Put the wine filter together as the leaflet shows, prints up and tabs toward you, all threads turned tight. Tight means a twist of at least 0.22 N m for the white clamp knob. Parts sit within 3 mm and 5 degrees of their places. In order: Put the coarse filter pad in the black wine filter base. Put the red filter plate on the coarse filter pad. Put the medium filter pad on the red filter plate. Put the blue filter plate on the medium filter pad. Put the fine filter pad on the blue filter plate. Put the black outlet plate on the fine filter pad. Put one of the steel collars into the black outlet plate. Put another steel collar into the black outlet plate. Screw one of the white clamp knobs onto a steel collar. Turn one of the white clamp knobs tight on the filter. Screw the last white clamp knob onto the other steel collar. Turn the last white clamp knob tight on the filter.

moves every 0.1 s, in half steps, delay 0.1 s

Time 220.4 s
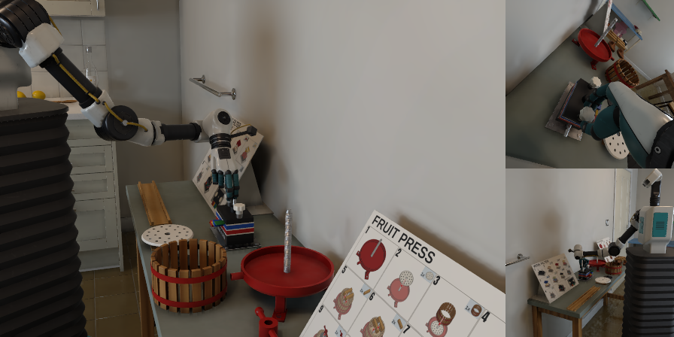C516 R485620594501600500507500400026t514526624i524567625m506567625r490542556l478542551e412560585

R498496500500554502500
R498496500500550502500
R496494501500534502500
Rt505518496i498491498r500501500
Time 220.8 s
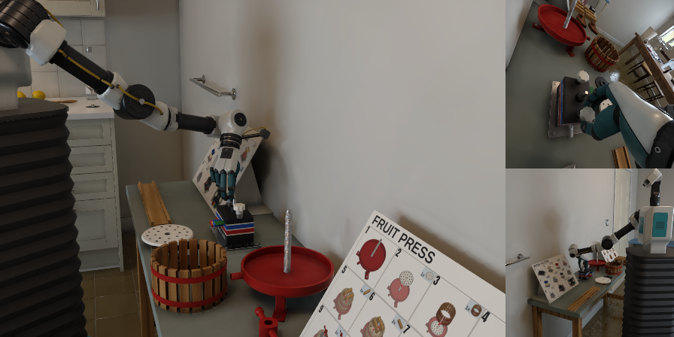C516 R485620594501600500474500403026t514526624i524567625m506567625r490542556l478542551e419550591

hold
hold
R496496501500486500500t503510498i499495499m500495499
R496496501500470500500t500501500i500499500m500499500r500499500
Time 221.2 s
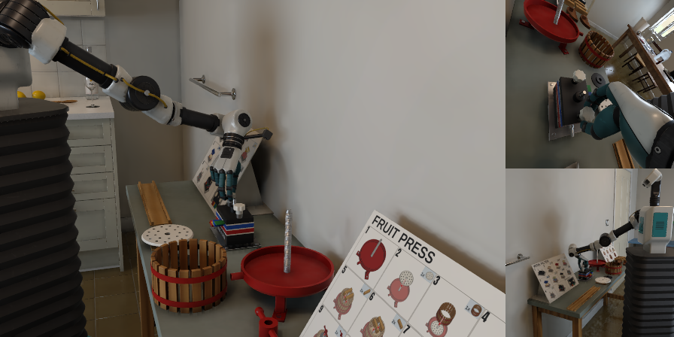C516 R485620594501600500469500405026t515526624i524567625m506567625r490543556l478542551e420548592

R496498501500448500500t499498500i500502500m500502500
R498498500500430502500t499496500i500503500m500504500
R496500501498408502500t500494499i500505499m500506499r500500502l500499501
R496498501498396500500i500505500r500500504l500499503
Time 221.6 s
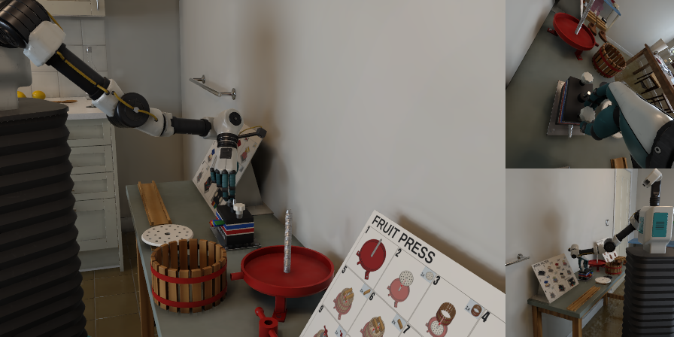C516 R486620594501600500507500400032t514523625i524570626m506571626r490542556l478542551e409564582

R494498499498390500500i500503500r500499503
R496498499500388500500r500498506l501498506
R497500496500388500500m501503501r500499505l501500503
R498500498500388500500t501500501l500500503
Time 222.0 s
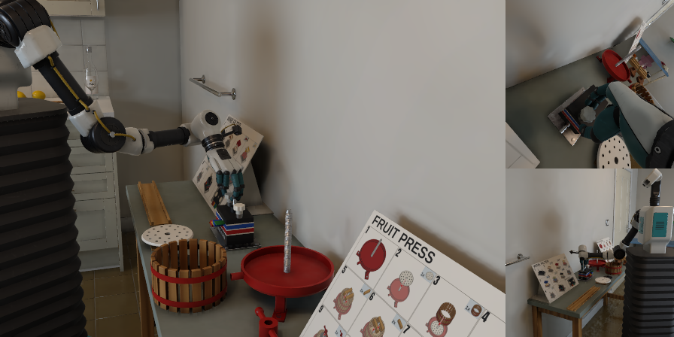C516 R485621594500600500567500426039t514519624i524574625m506574625r490541560l478540555e399573570

R498498500500388500500r500500502l500500502
R498496500500390500500r500500502l501499503
R498496500500388500500l501499502
R498496500500390500500
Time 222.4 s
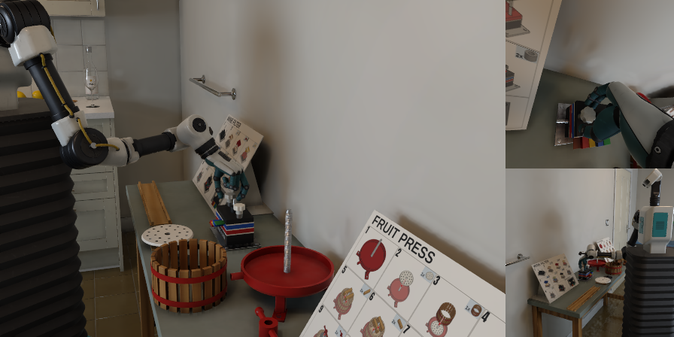C516 R485621594500600499600500504040t515519625i524574625m506574625r490540565l479539559e395575544

R498498500502398502500
R500498500502404502500
R500496500502408502500
R500496498500412500500
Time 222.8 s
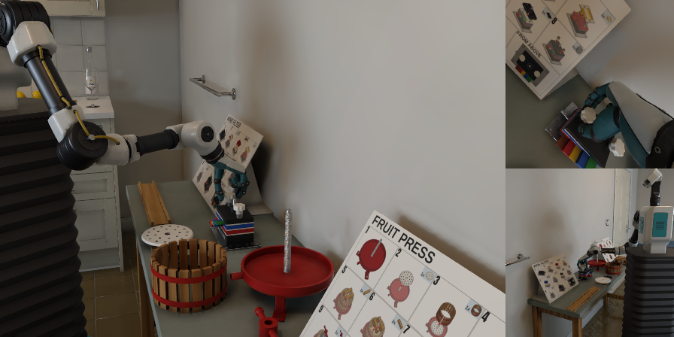C516 R485621594500600500579500561040t515519625i524574625m506574625r490540566l479539559e400569532

R500496500500414500500
R500498500500416502500
R500496500500414502500
R502496500500412502500
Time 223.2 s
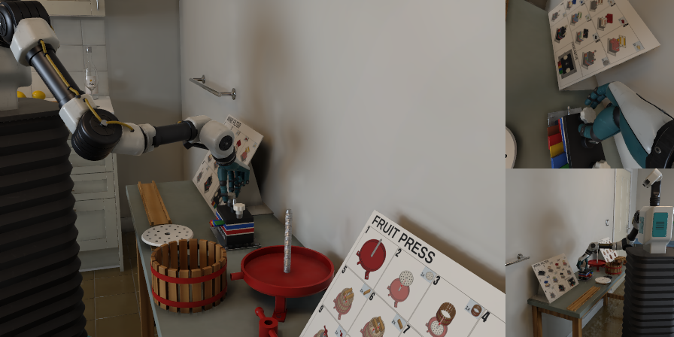C516 R485621594501600499523500597040t515519625i524574625m506574625r490540566l479539559e413560533

R500496500500408502500
R496494503500414502500
R495492503500444502500
hold
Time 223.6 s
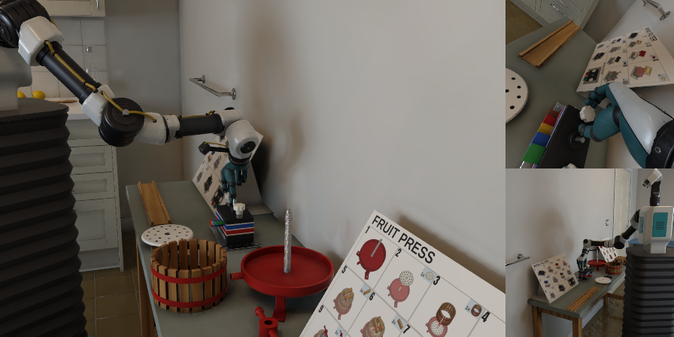C516 R485621593502600500470500595040t515519625i524574625m506574625r490540566l479539559e421557546

R496496499498496502500
hold
hold
Rt500502500i500499500m500499500
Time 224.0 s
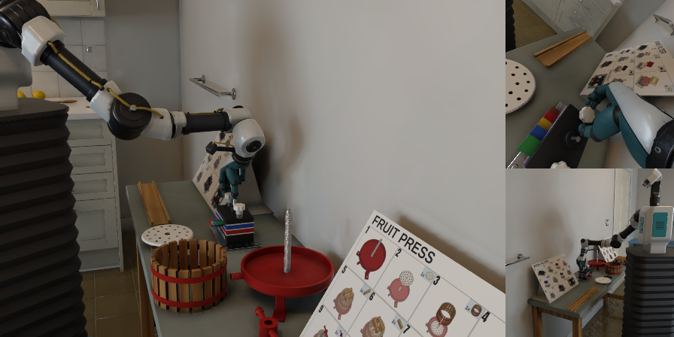C516 R485621594500600500460500592040t515519625i524574625m506574625r490540566l479539559e423555551

R496496501500502500500t500513500i500488500m500488500
R496496501500506500500
R496496499500510500500t500506500i500488500m500488500
R496496499500514500500t501509497i499498498m500500498
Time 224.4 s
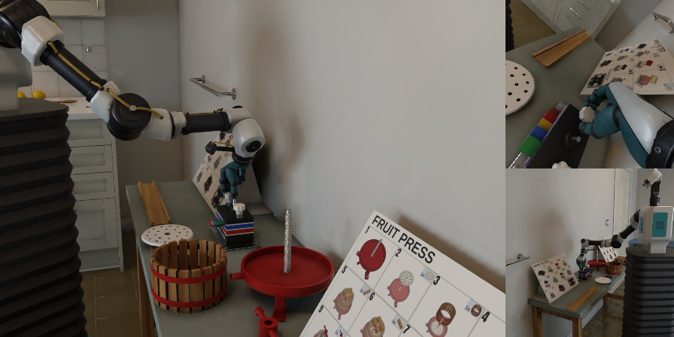C516 R485621594500600500463500593028t515524626i524567626m507566626r490540566l479539559e423555550

R498498498500528500500t503524492i498492497m499494496r500500498l500501498
R498498498500544500500t505538485i497486494m499488493r500500497l501500497
R496496501502564498500t505538484i497482494m499484493
R496494503502580498500t505538484i497480493m499483493r500500497l501500497
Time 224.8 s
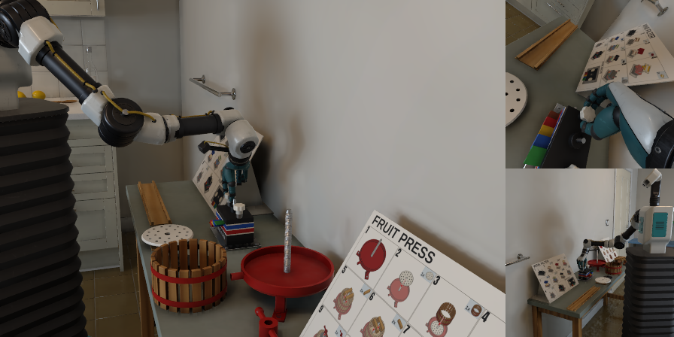C516 R485621593500600499492501600026t514526624i524567625m506567625r490540563l479539557e418559540

R496494503502588500500r500500497
R498496502500588500500t506537484l500500498
R498496502500586500500r500500497l500500498
R499496504500586498500
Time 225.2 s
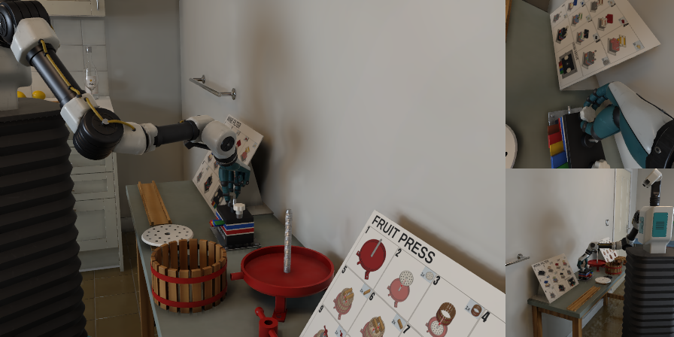C516 R485621593500600500543501590025t514527624i524567625m505567625r490540561l479539555e410562530

R499496504500586498500m500483493r500501497l500501498
R498496502500590498500
R498496502500596498500
R498496502500602500500i497480493r500501498l500501499
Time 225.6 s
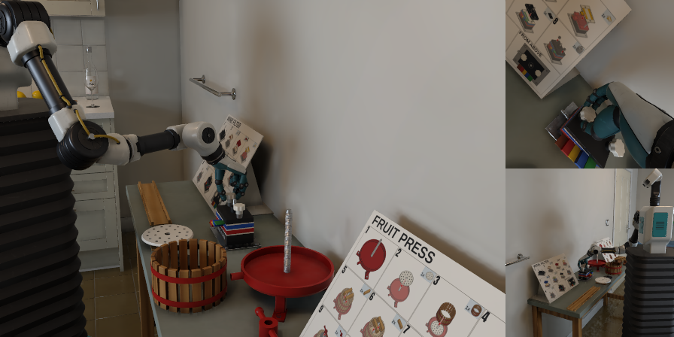C516 R485621593500600501591500542025t514527624i524567625m505567625r490541558l479540552e397572535

R498496502498606500500
R500496502498606500500
R500496502498606500500t507537484m501482492r499502499l500501499
R498496502498606500500
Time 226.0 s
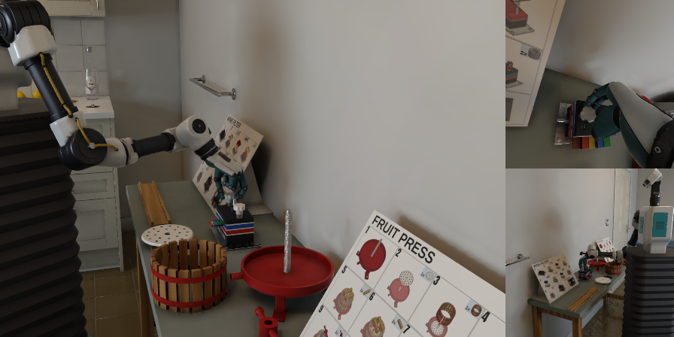C516 R485621594500600501598500480025t513527624i524567625m505567625r490542556l478541552e394576549

R498496500496606501500
R498496500496606501500
R498496500498606502500t512537484m498481492
R496494501498602502500
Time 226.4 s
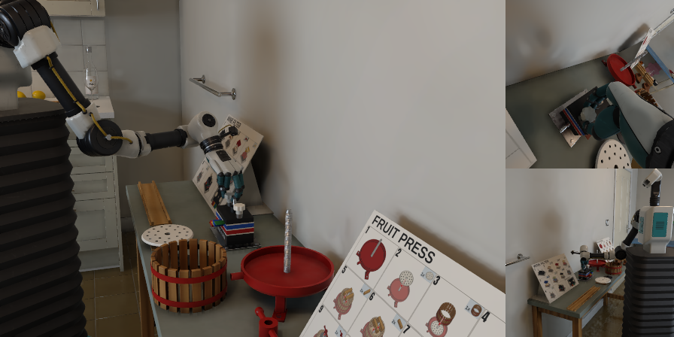C516 R485621594501600500560500420025t509527624i524566625m508568625r490543556l478542551e399573569

R496494501500596502500t515537484
R496494501500588500500
R496494501500580500500
R494494501500566500500t517537484i496481493m499480491
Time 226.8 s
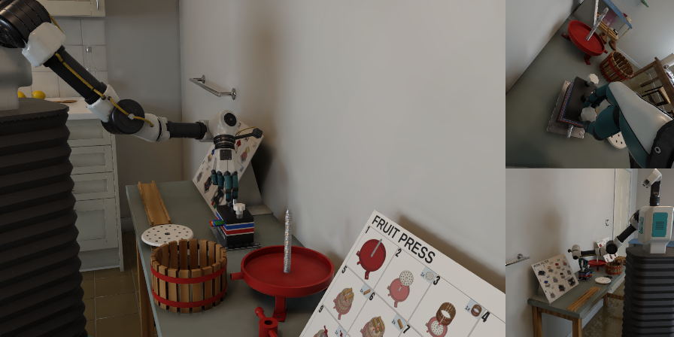C516 R486621594501600500501500400024t508528624i525566625m506568625r490543556l478542551e411562584

R494494501500552502500
R494494501500536502500t519537484
R494494501502520500500
hold
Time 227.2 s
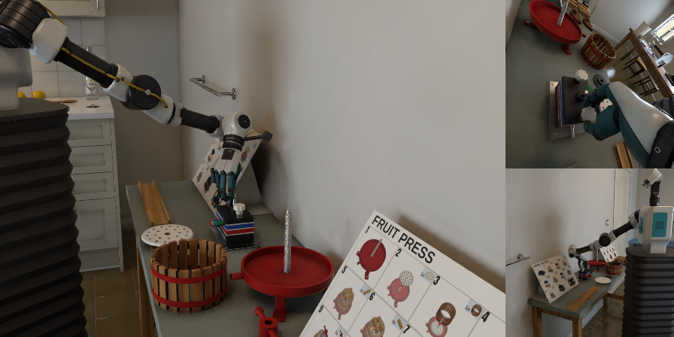C516 R486621594500600499470499405024t508528624i525566625m507568625r490543556l478542551e421546593

Rt520537483
hold
Rt515531489i496484495m499484494
Rt507512497i498494498m499494498
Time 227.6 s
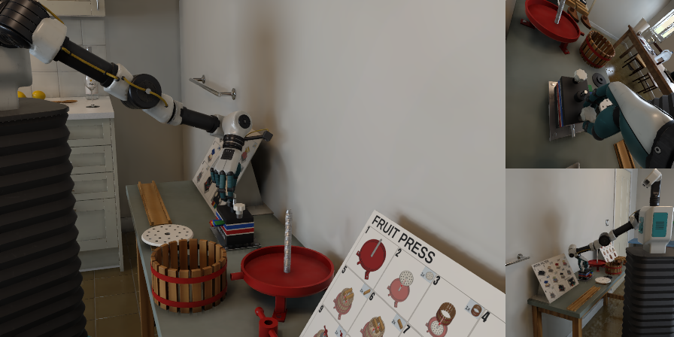C516 R485621594501600500469500405024t509528624i525566625m507568625r490543556l478542551e421545594

Rt499499500i500501500m500501500
Rt500497500i500503500m500503500
Rt500495500i500504500m500504500
Rt503488500i499510500m500510500r500499502l500499501
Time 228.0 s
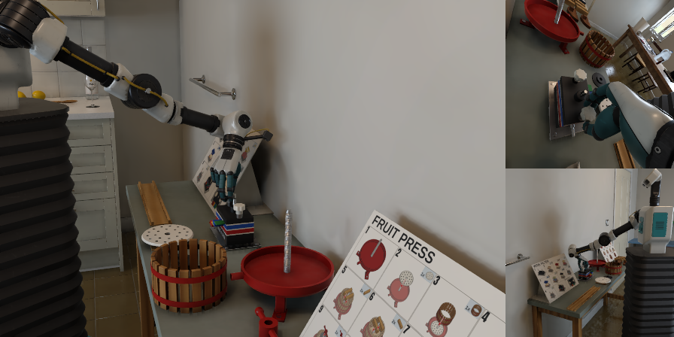C516 R485621594501600500468500405030t508526624i525569626m507571625r490543556l478542551e421545594

Rt504491501i499510500r500498506l501498505
R495496497500500500500t505495501i499506500m500503500r500498504l500498504
R495494497i499500500m500498500r500499507l501498506
R496488499500490500500r500499505
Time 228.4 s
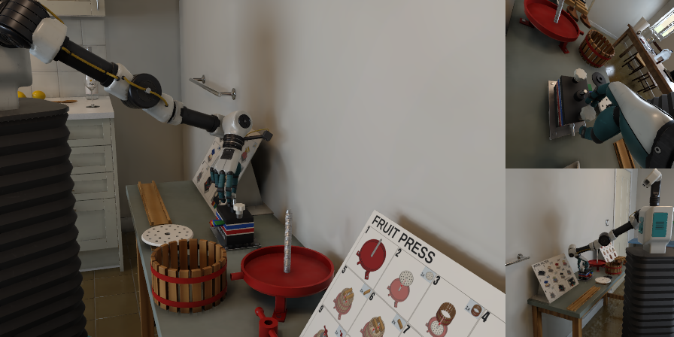C516 R485621594500600500468500405047t513516625i524579626m506579625r490541560l478540555e421545594

R496482499500480500500t501501500i500498500r500499505l501500504
R493480497500474500500r500500502l501500502
R493476497500464500500t501500500r500500501
R491474498500448500500
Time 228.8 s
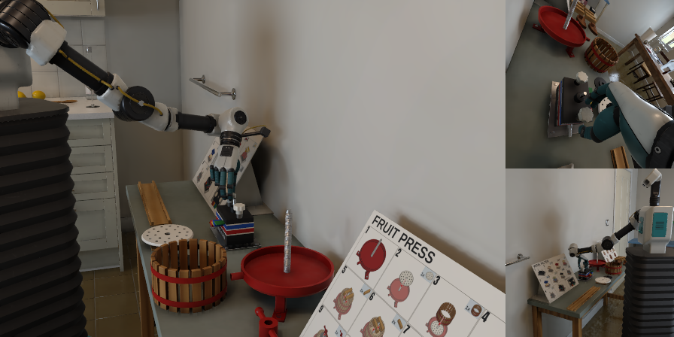C516 R485618594500600500485500401044t514517625i524577626m506577625r490540566l479539559e415556587

R489474498500436500500
R487476497500432500500
R485478497500432500500
R483480495500430498500
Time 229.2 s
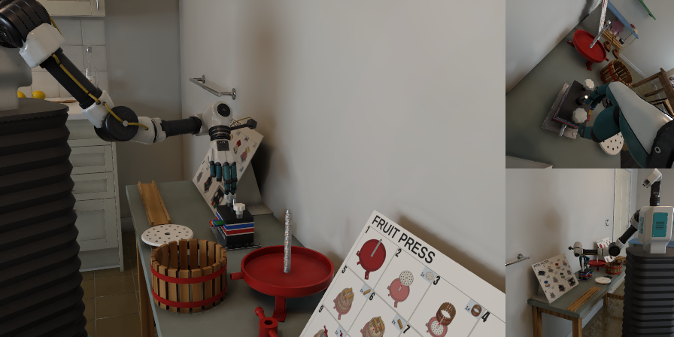C516 R483613593500600500531500405044t515517625i524576626m506577625r490540566l479539559e405568577

R483480495500430498500
R480480494500430500500
R472474491500440500500
R452462485500456500500
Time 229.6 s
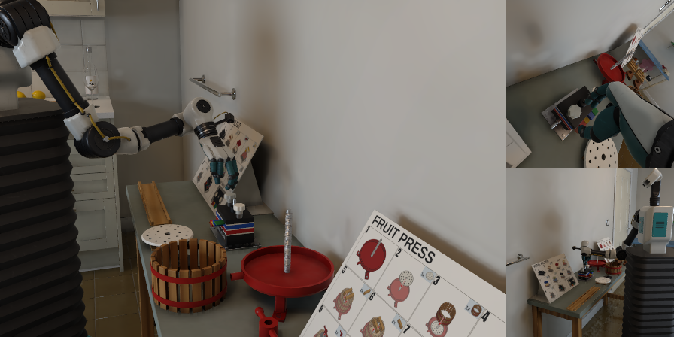C516 R480610592500600500568500426044t515517625i524576626m506577625r490540566l479539559e398574568

R440454484500476500500
R435454483
R442460483500498500500
R454468487
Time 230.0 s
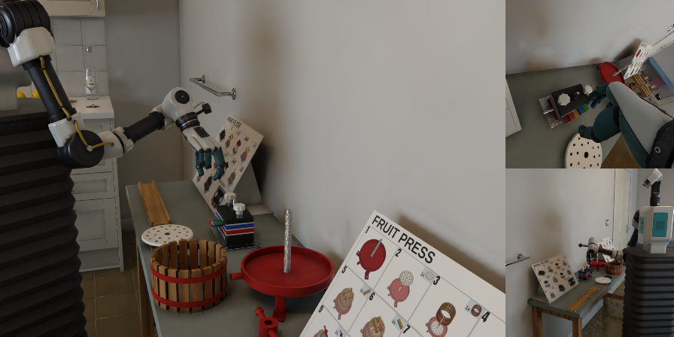C516 R469602588501600500578500438044t515517625i524576626m506577625r490540566l479539559e389578557

R470478492
R485488497
R494494501
hold
